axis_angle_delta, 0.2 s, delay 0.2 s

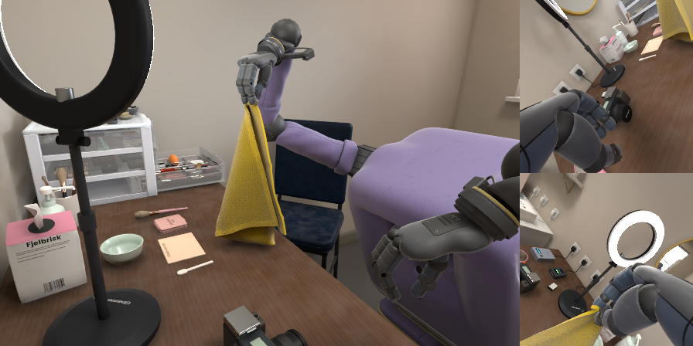R 587 -215 368, 28 12 -95, 87 37 31, 0, tips 16 33 106, 26 45 107, 7 45 107. L 565 188 158, 7 -5 -100, -86 50 -9, 19, tips 17 -23 105, 26 -58 106, 7 -58 106. Camera 894 401 420, -45 -84 -30, -88 47 1

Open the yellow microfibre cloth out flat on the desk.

right position: 0.8 9.1 4.0; rotation: 0.15 -0.38 -0.91 12.3; thumb: 0.5 3.1 -1.7; index: 0.0 -2.0 -1.3; middle: 0.0 -1.2 -0.6
left position: 0.0 0.0 0.0; thumb: 0.0 0.0 0.0; index: 0.0 0.0 -0.1; middle: 0.0 0.0 -0.1
